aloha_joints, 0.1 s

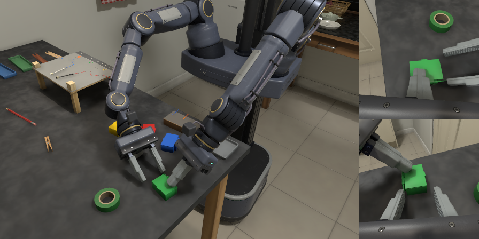R joints 5 88 28 40 16 38 89, 719 76 27, 30 81 -51, 94 -35 -1, 50. L joints 2 61 -2 73 32 8 115, 719 145 40, 62 -29 -73, -42 -91 0, 0. Torso joints 497. Camera 1122 426 603, -67 -44 -59, -57 82 2
[0.040, 1.070, -0.028, 1.281, 0.565, 0.138, 1.999, 0.00, 0.080, 1.528, 0.497, 0.694, 0.272, 0.671, 1.546, 0.45, 0.497]

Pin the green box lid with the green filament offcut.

[0.037, 1.076, -0.032, 1.278, 0.566, 0.141, 2.002, 0.01, 0.070, 1.534, 0.502, 0.686, 0.277, 0.661, 1.548, 0.45, 0.497]
